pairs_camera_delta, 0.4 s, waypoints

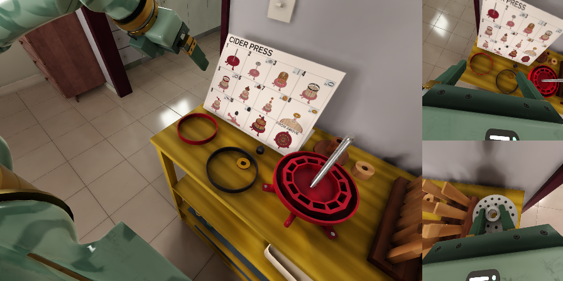R 660 183 403, 23 0 97, 94 26 -22, 29. L -66 -181 424, 36 11 93, 83 42 -37, 110. Base. Camera 1331, 0 -66 -75

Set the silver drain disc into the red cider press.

R: position x=-52 y=-70 z=-48 rotation rx=-1.3 ry=-10.6 rz=-12.2 grip=-29 | L: position x=+0 y=+0 z=+0 | base forward=+0 left=+0 turn_left=+0.0
